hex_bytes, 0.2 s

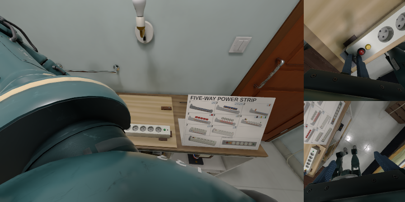R 381 164 4, 0 100 0, 68 0 -73, 110. L -244 527 323, 0 100 0, 58 0 -82, 15. Base. Head 47 45. Camera 602, 0 70 71, 100 0 0

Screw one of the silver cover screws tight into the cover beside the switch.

8008008008008008000008037F77FD7F77F9A1AFFF800800800800800
